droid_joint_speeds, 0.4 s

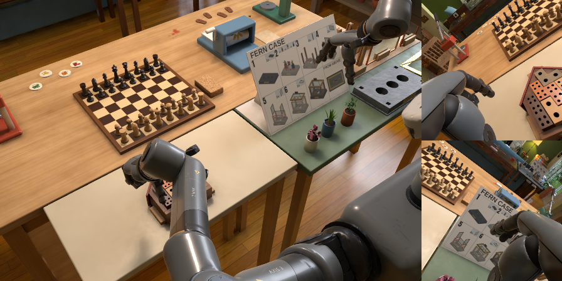R joints 85 91 -41 114 -89 94 -130, 462 -198 1138, 1 0 -100, 100 -8 1, 96, tips 17 -13 122, 29 106 123, 6 107 125, -18 107 121. L joints 31 125 -32 133 84 -47 58, 503 374 983, -1 0 -100, -98 -20 1, 62, tips 17 7 124, 28 -100 125, 6 -44 75, -13 -41 66. Torso joints 541. Base. Camera -105 571 1761, 60 -38 -71, -55 -84 -1

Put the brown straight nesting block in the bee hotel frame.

done
